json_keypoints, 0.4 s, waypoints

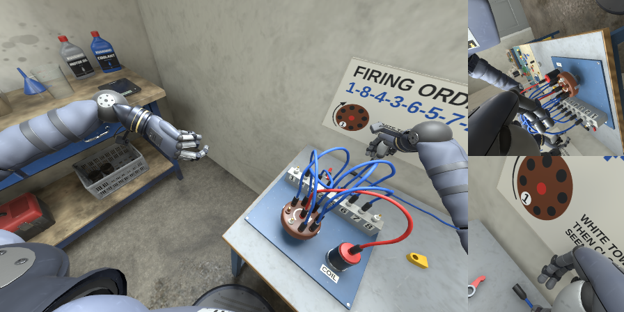R 672 -362 150, 0 4 -100, 98 -18 -1, 28, tips 14 25 125, 24 69 126, 7 68 125, -10 40 66, -21 39 59. L 454 199 291, 66 -63 -42, 74 62 24, 28, tips 15 -25 124, 24 -69 126, 6 -69 126, -10 -40 66, -21 -39 60. Base. Camera 127 19 637, 65 16 -74, 24 -97 0
{"right": {"points": [672.4, -366.3, 270.3, 648.5, -357.2, 150.6, 696.2, -365.8, 150.2], "thumb": [14.4, 25.1, 124.6], "index": [23.5, 68.7, 125.7], "middle": [6.7, 68.3, 125.3], "ring": [-9.6, 40.4, 65.9], "little": [-21.0, 38.6, 59.4]}, "left": {"points": [375.3, 273.8, 341.5, 472.3, 213.9, 297.1, 436.3, 183.6, 285.6], "thumb": [15.2, -25.3, 124.5], "index": [23.6, -68.9, 125.5], "middle": [6.4, -68.5, 125.5], "ring": [-10.0, -40.1, 66.1], "little": [-21.0, -38.8, 60.0]}, "base": [0.0, 0.0, 0.000]}

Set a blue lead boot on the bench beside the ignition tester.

{"right": {"points": [679.8, -386.7, 213.9, 658.6, -372.1, 94.2, 705.4, -385.1, 94.2], "thumb": [14.1, 25.3, 124.6], "index": [23.5, 69.3, 125.7], "middle": [6.7, 68.4, 125.3], "ring": [-9.6, 40.5, 65.9], "little": [-20.7, 38.6, 59.5]}, "left": {"points": [359.7, 277.3, 321.5, 457.5, 217.2, 279.0, 421.9, 187.3, 266.5], "thumb": [15.7, -25.5, 124.1], "index": [23.6, -68.7, 125.5], "middle": [6.3, -68.6, 125.5], "ring": [-10.1, -40.2, 65.7], "little": [-20.9, -39.7, 59.5]}}
